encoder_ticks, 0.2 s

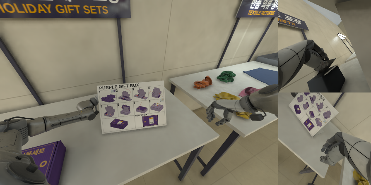R joints 120 61 -145 110 4 10 102, 610 -161 988, 0 0 -100, 56 83 0, 16, tips 16 34 134, 25 66 135, 6 67 135, -11 67 132. L joints 17 70 -41 89 63 33 8, 699 480 911, 82 -35 -45, -43 14 -89, 0, tips 17 -43 134, 25 -58 135, 7 -55 134, -11 -55 131. Torso joints 687. Base. Head 23 34. Camera 137 36 1404, 76 32 -57, 39 -92 0
3412,2745,400,3302,2089,2158,3213,16,16,34,134,25,66,135,6,67,135,-11,67,132,2236,2840,1586,3065,2768,2427,2142,0,17,-43,134,25,-58,135,7,-55,134,-11,-55,131,687,0,0,2048,2309,2439

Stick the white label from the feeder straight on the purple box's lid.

3411,2744,400,3302,2089,2159,3213,17,16,34,134,25,66,135,6,66,135,-11,67,132,2239,2850,1592,3062,2773,2445,2176,0,16,-48,132,24,-55,134,6,-52,133,-11,-55,131,687,0,0,2048,2309,2439
